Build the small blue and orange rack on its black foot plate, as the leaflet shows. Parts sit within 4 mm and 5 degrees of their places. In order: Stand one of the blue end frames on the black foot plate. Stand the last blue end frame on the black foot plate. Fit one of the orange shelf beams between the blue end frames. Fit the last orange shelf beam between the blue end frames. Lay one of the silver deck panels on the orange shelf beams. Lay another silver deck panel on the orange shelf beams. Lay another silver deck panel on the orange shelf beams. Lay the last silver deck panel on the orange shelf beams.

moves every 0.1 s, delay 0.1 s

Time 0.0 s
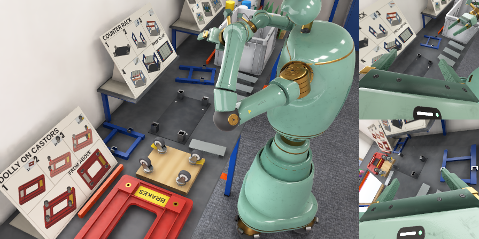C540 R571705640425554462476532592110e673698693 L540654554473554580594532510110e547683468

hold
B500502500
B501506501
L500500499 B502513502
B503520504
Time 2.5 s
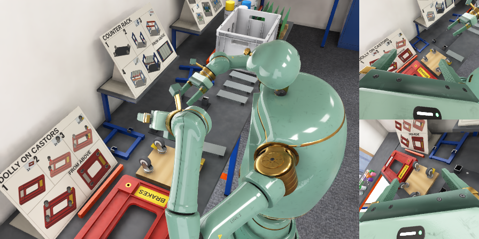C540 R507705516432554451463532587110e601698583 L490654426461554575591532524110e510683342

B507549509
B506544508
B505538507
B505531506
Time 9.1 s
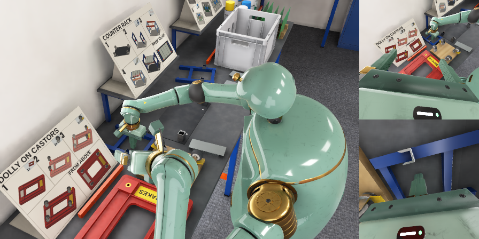C540 R454767517491600503409490540000e529699531 L481654396459554573591532527110e504683314

R487498513507500516500
R487498513507500516500
R487497512506500516500
R487498509504500510500e503498505
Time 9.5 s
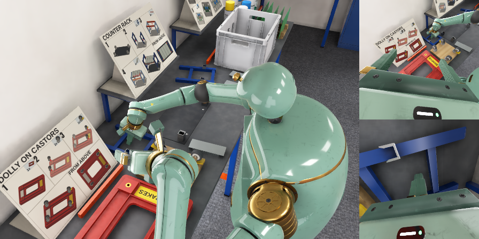C540 R448767522469594512414466538000e534703535 L481654396459554573591532528110e505683314

R487499508502500504500e494495498
R485499506e490496492
R486499506
R486499506
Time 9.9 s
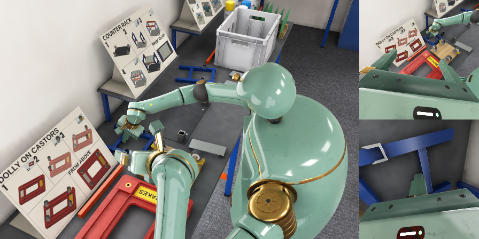C540 R442767525466593514415463538000e531701533 L481654396459554573591532528110e504683314

R487499506
R488499505
R490499505
R493499503
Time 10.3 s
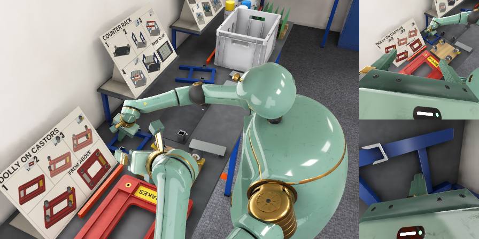C540 R437767527466593514415463537000e527701529 L481654396459554573591532528110e504683314

R497498502
R504494498
R513489495499500499532
R521485491497500495500
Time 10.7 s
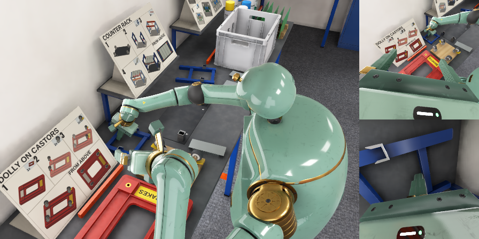C540 R439764526466593513415463537002e528700531 L481654396459554573591532528110e504683314

R525483490496500491500
R526482489495500488500
R527482489494500486500
R527482488494500486500
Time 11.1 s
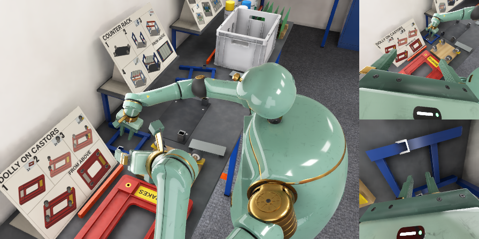C540 R449757522480598507411479539032e530694536 L481654396459554573591532528110e504683314

R525483489494500487500
R522485490495500489500
R520488492496500491500
R517492493497500493500
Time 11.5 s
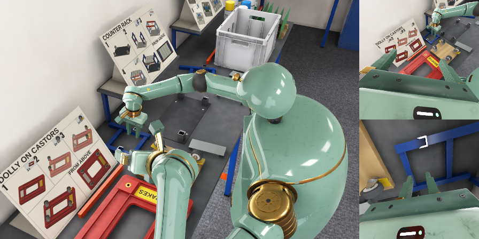C540 R458751518495600501409495540032e530690538 L481654396459554573591532528110e504683314

R514496495498500495500
R509498496
R505499498
hold
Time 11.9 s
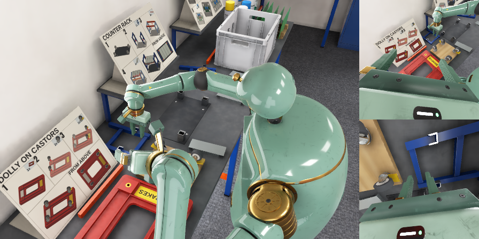C540 R462750516499600499408499540032e531689539 L481654396459554573591532528110e504683314

hold
hold
R502508499500499499500
R504517498
R504523498
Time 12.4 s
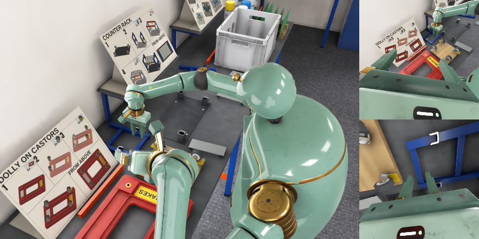C540 R462752516500600499408500539032e531690539 L481654396459554573591532528110e504683314

R503523498
R502521498500500500500
R501518499
R501515499
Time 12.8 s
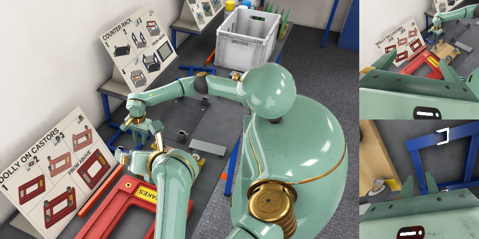C540 R463762515500600499408501539032e532695537 L481654396459554573591532528110e504683314

R501513500
R501510500
R500507500
hold
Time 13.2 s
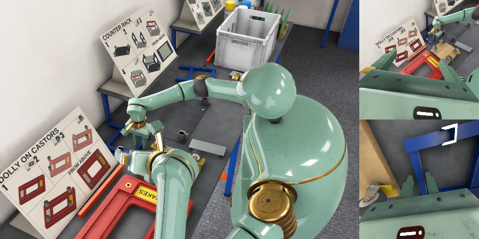C540 R464767515500600499408501540032e532697536 L481654396459554573591532528110e504683314

hold
hold
R501500500500500500468
hold
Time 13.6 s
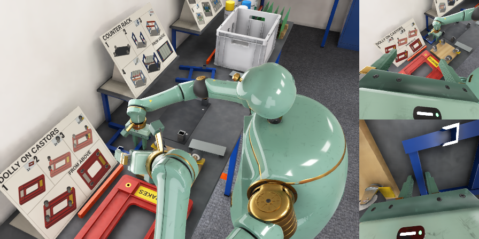C540 R463767515500600499408501539021e532697536 L481654396459554573591532528110e504683314

hold
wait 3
R501492499
R501482499
R500471500499501500500
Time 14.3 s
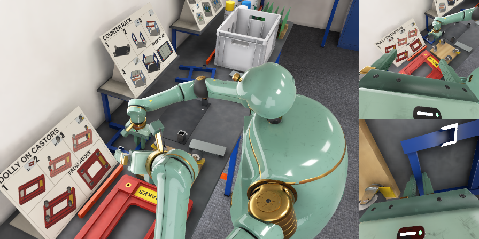C540 R464766515501600498408502540017e532696537 L481654397459554573591532528110e504683314

R502464499498502500500
R508457497496503499500e506485511
R517454494494505498500
R531455491490508497500
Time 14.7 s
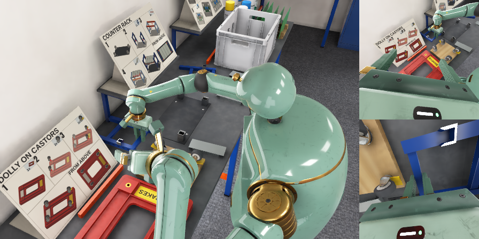C540 R466751514503600494410505542017e534689541 L481654396459554573591532527110e504683314

R542457487487510496500
R552460485486511495500
R556463484485511494500
R559465484484512494500
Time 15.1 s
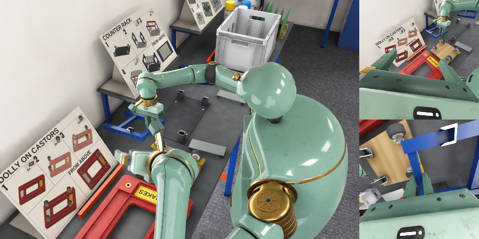C540 R484734509507597476417519553017e549686552 L481654397459554574591532527110e504683314

R559465485483513494500
R557466487482513493500
R553467490481513493500
R546469494481514493500
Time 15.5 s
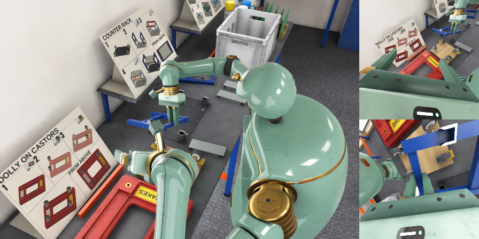C540 R507721503509587452431541560017e571683560 L481654397459554574591532527110e505683314

R539470498482515493500
R531471501482514493500
R523473504482514493500
R515475509482515493500
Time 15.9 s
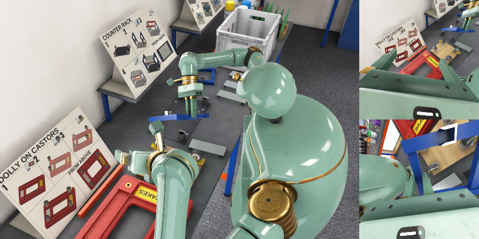C540 R522709503506570429448563558017e591672562 L481654397459554574591532527110e505683314

R508477513482515493500
R501479517482515494500
R493482519483514494500
R485484523483514493500
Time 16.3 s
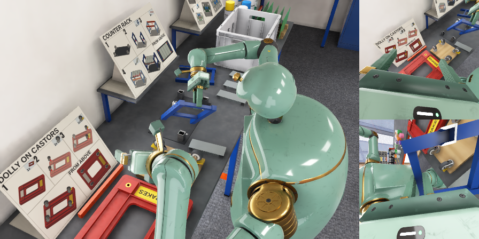C540 R524700508495548413467582547017e600665560 L481654396459554574591532527110e504683314

R477486527482514493500
R470490530482514493500
R465492531484514494500
R463495530485513494500
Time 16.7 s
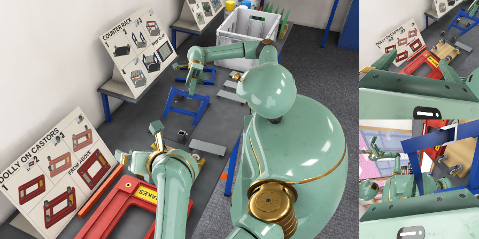C540 R514695520481526405485594529017e595670561 L481654397459554573591532528110e505683314

R464496528486512495500
R468498524487510495500
R473500520488509496500
R480502514490508497500
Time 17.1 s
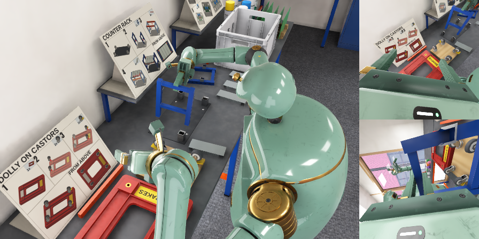C540 R500694531468509406496599511017e586678562 L481654397459554573591532528110e504683314

R485505510492507497500
R492508506495505498500
R496510502497503499500
R499507500498502499500
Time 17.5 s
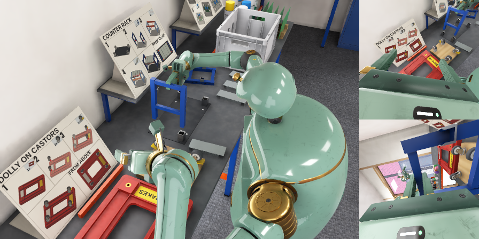C540 R494697535459501409499600501017e584681562 L481654397459554573591532528110e504683314

R500503500
hold
hold
hold
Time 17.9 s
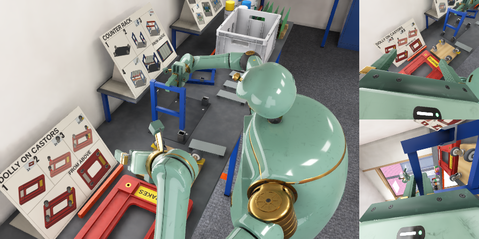C540 R494699535458500409501600500017e584681561 L481654397459554573591532528110e504683314

R500502498
R501505497
R501507497500500501500
R501508498
R500509498
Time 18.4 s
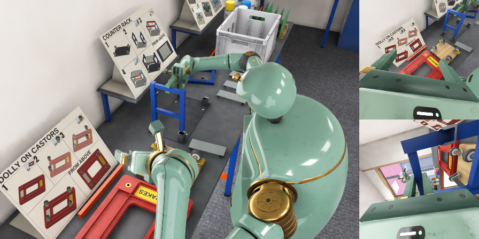C540 R494701534458500409500600500017e583682561 L481654397459554573591532528110e504683314

R500509499
R500508499
R501509500
R501510500
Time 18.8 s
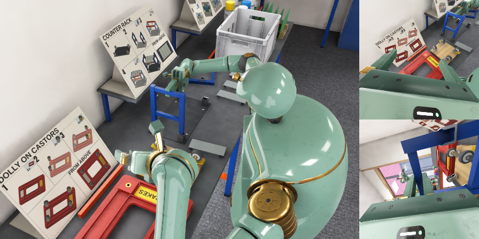C540 R494706534458500409500600500017e582684561 L481654397459554573591532528110e504683314

R501511500
R500511499
R500511499
R500510499500500500500
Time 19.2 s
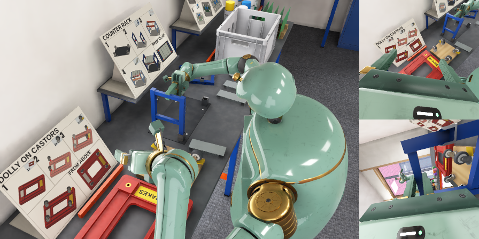C540 R494711534458500409500600500017e581686561 L481654397459554573591532528110e504683314

R501508500
R501505500
R501503500
hold
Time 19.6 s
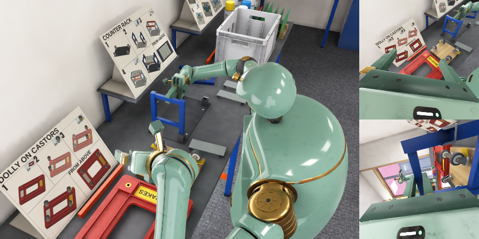C540 R494714534458500409500600500017e580688560 L481654397459554573591532528110e504683314

hold
R500499500
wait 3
R501499500500500500518
hold
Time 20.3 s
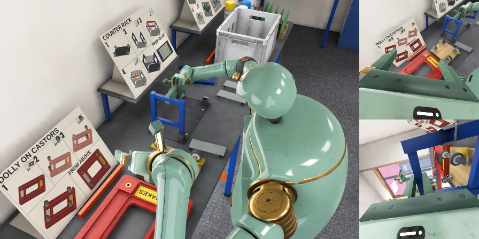C540 R494714534458500409500600500019e580688560 L481654396459554573591532528110e504683314

hold
hold
hold
R503499505501500500500
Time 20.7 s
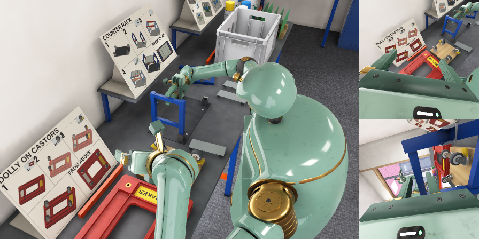C540 R494714534458500409500600500035e580688560 L481654396459554573591532528110e504683314

R507499512
R510498521502501501500
R513499527504501501500
R513500526507502501500
